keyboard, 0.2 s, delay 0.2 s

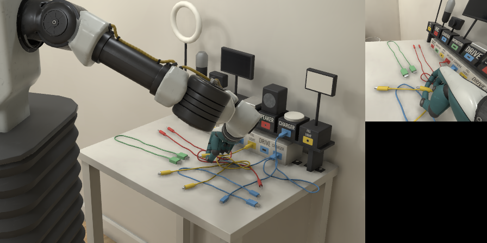R 76 772 1467, -39 92 1, 4 1 100, 1, tips 18 34 106, 19 54 108, 7 45 63, -10 43 56, -22 42 51. Base. Camera 809, 0 41 91, 100 -1 0

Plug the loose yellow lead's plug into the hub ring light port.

> a1 r1 w8 e7 x1
